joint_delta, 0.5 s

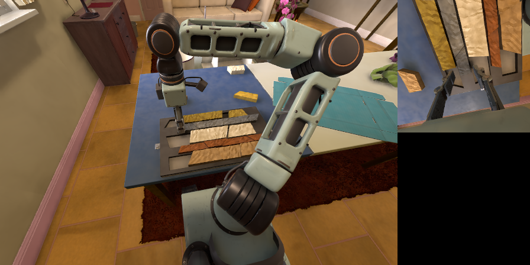R joints -130 -57 -64 121 -49 93 -10, 330 133 865, 0 0 -100, -100 0 0, 55. Torso joints 126. Base. Camera -8 122 1252, 58 -10 -81, -18 -98 0

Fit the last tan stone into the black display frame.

R395500391293441546400514 T499
